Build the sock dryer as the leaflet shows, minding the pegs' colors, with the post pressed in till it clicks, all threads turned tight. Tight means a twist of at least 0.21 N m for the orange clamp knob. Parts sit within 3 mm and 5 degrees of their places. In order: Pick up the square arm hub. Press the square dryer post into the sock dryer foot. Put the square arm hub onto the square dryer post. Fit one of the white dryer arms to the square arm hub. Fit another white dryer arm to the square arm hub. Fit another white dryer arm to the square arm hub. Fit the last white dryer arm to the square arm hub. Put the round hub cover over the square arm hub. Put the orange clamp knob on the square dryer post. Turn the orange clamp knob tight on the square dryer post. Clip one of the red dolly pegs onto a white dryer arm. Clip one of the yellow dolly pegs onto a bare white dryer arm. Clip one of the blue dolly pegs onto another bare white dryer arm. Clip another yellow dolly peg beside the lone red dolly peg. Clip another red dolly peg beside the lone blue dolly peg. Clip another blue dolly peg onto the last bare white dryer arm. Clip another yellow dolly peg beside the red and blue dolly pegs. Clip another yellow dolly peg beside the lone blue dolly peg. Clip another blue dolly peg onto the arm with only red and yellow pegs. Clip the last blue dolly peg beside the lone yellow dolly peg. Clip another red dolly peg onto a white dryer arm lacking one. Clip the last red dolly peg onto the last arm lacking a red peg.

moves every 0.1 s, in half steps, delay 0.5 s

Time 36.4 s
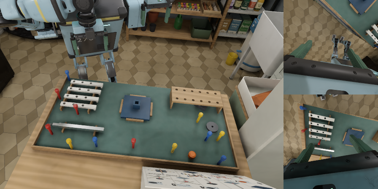C548 R454627416500600499594500534110e379587413 L522616466500600500406500465110e553573535

hold
R500494500e503508492 L500494500
R499480502e509518484 L499482502e506488499
R499466502498500499500e513512482 L499466502498500499500e506476499
R500452500e515502486 L499452502e502464501
R499444502e518492493 L500446503e499458502
R499448502e514484498 L499448502e498456503
R500456500e509478502 L500456500e496456505
R500460500497500500500e508476503 L500460500498500499500e496456505
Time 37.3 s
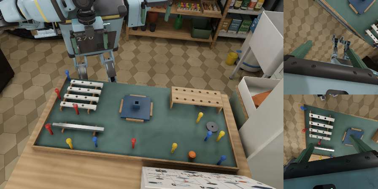C548 R454624417500600499594500534110e380589411 L522613466500600499406500465110e553572535

R502462501e506476505 L500462500e498456506
R502460501500500500500e505474506 L499460502e496454505
R500462500e504476508 L500462500e495452504
R500472497e504480508 L501468496502500501500e493452502
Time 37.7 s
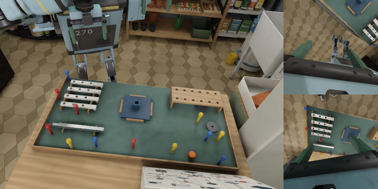C548 R454612417501600498594500534110e383587410 L522602466501600499407500465110e553563536

R501488496502500501500e502490507 L502484494e496460499
R501502496504500501500e504506501 L502502494503500502500e501482496
R502506497 Le504498495
hold
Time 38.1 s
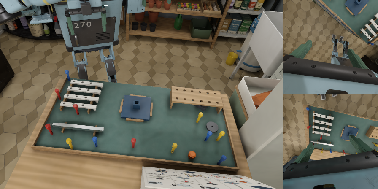C548 R454603417501600497594500534110e385582411 L522593467501600498407500465110e552553537

hold
hold
hold
L502498501
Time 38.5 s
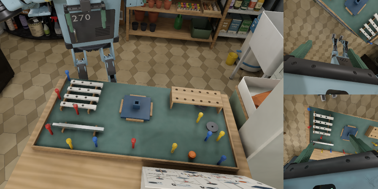C548 R454601416500600500594500534110e385580412 L522591466500600500407500464110e551545537

L504498501499496502500
L508500499498494503500
L510500497495490506500e500502513
L512500497494488508500e501502518
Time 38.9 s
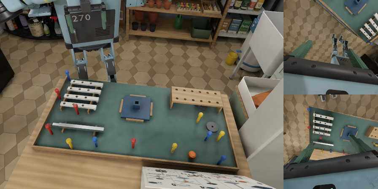C548 R454601416500600499594500534110e385580412 L522590466500600500407500464110e552546536

L517498498493484510500e504506521
L522498497493482512500e506508522
L526500495492480514500e506510525
L529500494491476516500e507514528
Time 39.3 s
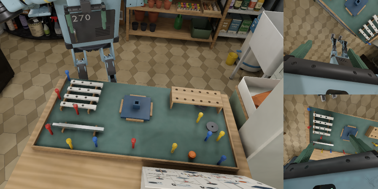C548 R455601416500600499594500534110e385580412 L524590465498600499408498462110e552546537

L531500496490474517500e509516532
L535500494488472519500e510518533
L539500494487470520500e511520536
L543504492486468525500e511526536
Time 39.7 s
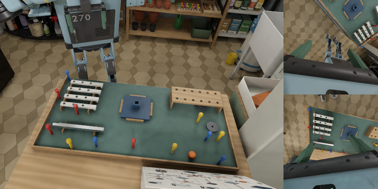C548 R454601416500600499594500534110e385580412 L528590465490599493414488451110e553547541

L546504492487466528500e511528536
L550506493487464528500e512530537
L553508492487464528500e514534535
L556512492486464529500e513538532
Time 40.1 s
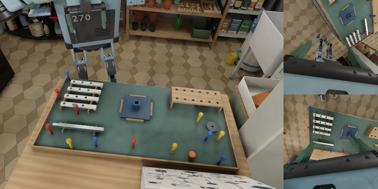C548 R454601416500600499594500534110e385580412 L535590463479596482428472436110e555551548

L557516490486462532500e513542532
L560518490485462534500e514544531
L561522489486462535500e515544524
L562528487488462536500e514546521
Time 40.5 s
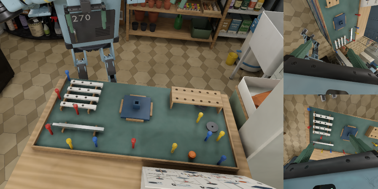C548 R455601416500600499594500534110e385580412 L546592462467588465454453425110e558557556

L562534487489462534500
L561538486491464536500
L558542486492466537500e514552511
L555548484492466537500e514554508
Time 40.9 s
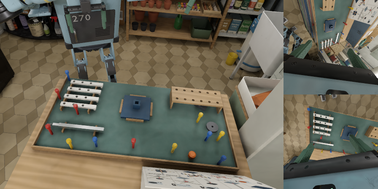C548 R455601416500600499594500534110e385580412 L558596460459573445490437423110e561566563

L553554480494466535500e513552502
L547558478496468535500e512548497
L542564477498470536500e513546492
L538566476499472534500e513546490
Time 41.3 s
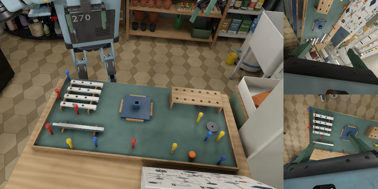C548 R455601416500600499594500534110e385580412 L572604457459557429529434430110e564577567

L532566474502474531500e512540484
L528570473503474530500e512540481
L523568472504476528500e510538483
L519564472504478525500e508530479
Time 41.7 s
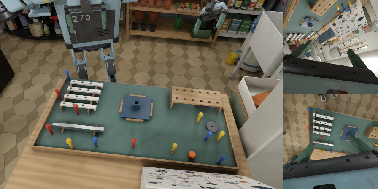C548 R455601416500600499594500534110e385580412 L583616453464543417562445444110e567588567

L515566474505478524500e511526476
L511568476507480520500
L509560474508482519500
L508556476507484518500
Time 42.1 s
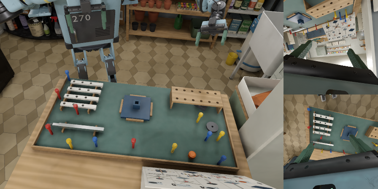C548 R455601416500600499594500534110e385580412 L589631447472536411583463458110e570598564

L503556480508486516500e508518476
L502550481508488513500e507510478
L503540482507488510500e504508478
L501546486508488509500e504510481
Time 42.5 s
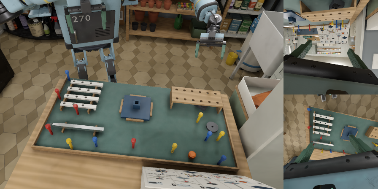C548 R455601416500600499594500534110e386581412 L592645441479536409593479471110e572604559

L501538488507490508500e503506482
L503530490505492506500e503506482
L502524491504494505500e502504487
L499524494505494504500
